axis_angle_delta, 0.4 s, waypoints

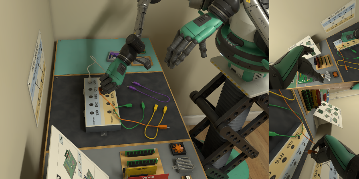R 605 -83 940, 63 -27 -73, 34 94 -4, 0, tips 13 37 123, 17 57 124, 6 45 63, -10 43 56, -22 42 51. L 429 169 1215, 0 0 -100, -100 0 0, 96, tips 15 12 123, 21 -106 124, 4 -106 125, -13 -107 122, -28 -104 102. Base. Camera 842 734 1629, -33 -71 -63, -93 37 7

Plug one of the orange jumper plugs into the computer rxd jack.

right position: 3.3 -2.0 -3.5; rotation: -0.32 -0.95 -0.07 7.8; thumb: 0.7 2.8 -1.2; index: 0.5 -2.7 -1.4; middle: 0.0 -0.1 0.0; ring: 0.0 0.0 0.0; little: 0.1 -0.1 0.1
left position: 0.0 0.0 0.0
base: 0.0 0.0 0.0
